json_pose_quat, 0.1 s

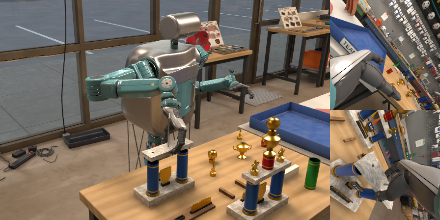R 463 -522 194, -12 -43 -89, 97 -25 -1, 49, tips 14 14 125, 21 78 125, 4 79 125. L 323 328 150, 25 -97 3, -96 -24 14, 96, tips 15 12 123, 21 -106 124, 4 -106 125. Base. Camera 1145 -1441 781, -57 74 -36, 79 61 1
{"right": {"position": [0.463, -0.522, 0.194], "rotation": [0.137, 0.768, 0.597, -0.185], "gripper": 0.049, "thumb": [0.014, 0.014, 0.125], "index": [0.021, 0.078, 0.125], "middle": [0.004, 0.079, 0.125]}, "left": {"position": [0.323, 0.328, 0.150], "rotation": [0.480, 0.577, -0.388, 0.535], "gripper": 0.096, "thumb": [0.015, 0.012, 0.123], "index": [0.021, -0.106, 0.124], "middle": [0.004, -0.106, 0.125]}, "base": [0.000, 0.000, 0.000]}

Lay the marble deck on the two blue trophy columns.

{"right": {"position": [0.462, -0.521, 0.192], "gripper": 0.034, "thumb": [0.016, 0.054, 0.113], "index": [0.020, 0.052, 0.118], "middle": [0.005, 0.063, 0.121]}, "left": {"position": [0.323, 0.328, 0.149]}}
